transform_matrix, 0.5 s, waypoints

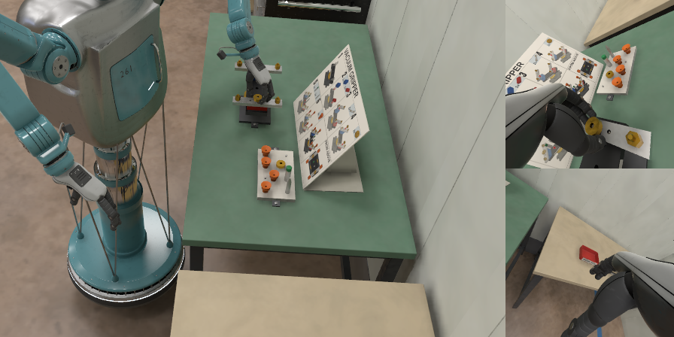R 338 -455 1153, 0 0 -100, 100 0 0, 96, tips 15 -12 123, 21 106 124, 4 106 125. L 372 304 979, -1 0 -100, -98 22 1, 31, tips 15 -24 124, 22 -71 125, 4 -70 126. Base. Camera 973 -1061 2198, -27 63 -72, 88 47 8
right matrix: 0.000 1.000 0.001 0.338 1.000 0.000 0.001 -0.455 0.001 0.001 -1.000 1.153; gripper: 0.096; thumb: 0.015 -0.012 0.123; index: 0.021 0.106 0.124; middle: 0.004 0.106 0.125
left matrix: -0.215 -0.976 -0.010 0.372 -0.977 0.215 0.003 0.304 0.000 0.011 -1.000 0.979; gripper: 0.031; thumb: 0.015 -0.024 0.124; index: 0.022 -0.071 0.125; middle: 0.004 -0.070 0.126
base: 0.000 0.000 0.000

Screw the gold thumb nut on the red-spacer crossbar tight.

left matrix: 0.767 -0.642 0.001 0.375 -0.642 -0.767 0.001 0.303 0.000 -0.001 -1.000 0.980; gripper: 0.036; thumb: 0.015 -0.022 0.124; index: 0.022 -0.072 0.125; middle: 0.004 -0.073 0.126
